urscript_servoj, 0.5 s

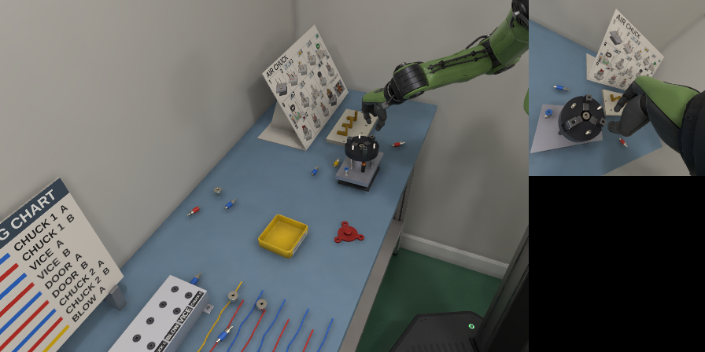R joints -24 46 130 -99 82, 308 -404 181, -8 -11 -99, 48 -88 6, 12, tips 15 27 124, 16 66 125, 7 43 73, -10 40 66. Torso joints 901. Base. Camera 610 640 898, 2 -76 -65, -100 3 -7
servoj([-0.4270, 0.8010, 2.2723, -1.7247, 1.4251])
rq_move(223)
set_thumb([0.015, 0.027, 0.124])
set_index([0.016, 0.066, 0.125])
set_middle([0.007, 0.043, 0.073])
set_ring([-0.010, 0.040, 0.066])
set_torso([0.901])
set_base([0.000, 0.000, 0.0000])

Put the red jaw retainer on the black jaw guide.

servoj([-0.4260, 0.7998, 2.2757, -1.7274, 1.4242])
rq_move(142)
set_thumb([0.014, 0.001, 0.126])
set_index([0.014, 0.094, 0.126])
set_ring([-0.010, 0.041, 0.065])
